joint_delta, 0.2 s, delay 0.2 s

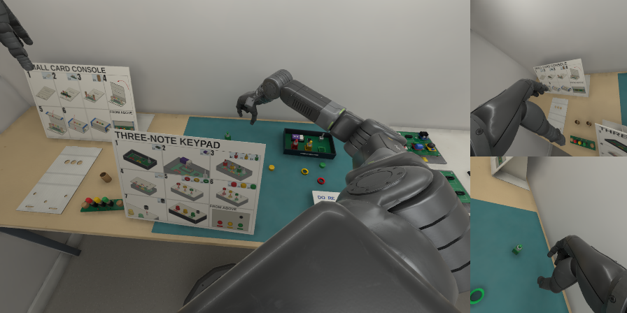R joints 30 57 -26 85 60 -57 2, 525 -432 107, 1 0 -100, 99 14 1, 31, tips 15 15 124, 15 78 125, 6 43 74, -10 40 66, -21 39 59. L joints 88 1 -33 65 27 -109 31, 602 59 467, 0 0 -100, -100 0 0, 96, tips 15 12 123, 21 -106 124, 4 -106 125, -13 -107 122, -28 -104 102. Torso joints 361. Base. Head -35 52. Camera 56 -46 643, 49 -35 -80, -57 -82 0

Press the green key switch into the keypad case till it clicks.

R524397459519304464700499t500500500i500500500m500500500r500500501l500500500 L500499500500500499501500 B500500500
